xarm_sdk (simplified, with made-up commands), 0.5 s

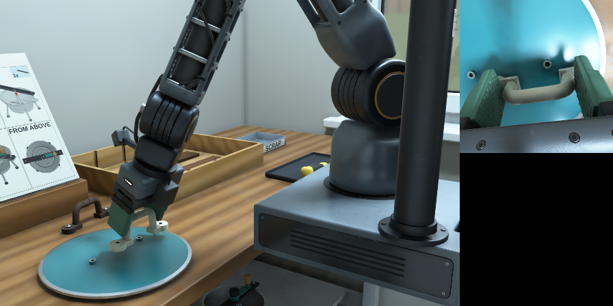R 350 287 68, 42 2 -91, 1 -100 -2, 72. Base. Camera -207 797 368, 56 -79 -25, -81 -58 -1
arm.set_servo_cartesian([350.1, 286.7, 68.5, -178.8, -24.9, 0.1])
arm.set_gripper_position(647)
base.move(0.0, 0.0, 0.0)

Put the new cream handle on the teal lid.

arm.set_servo_cartesian([357.8, 306.5, 67.9, -179.6, -24.4, -0.1])
arm.set_gripper_position(556)
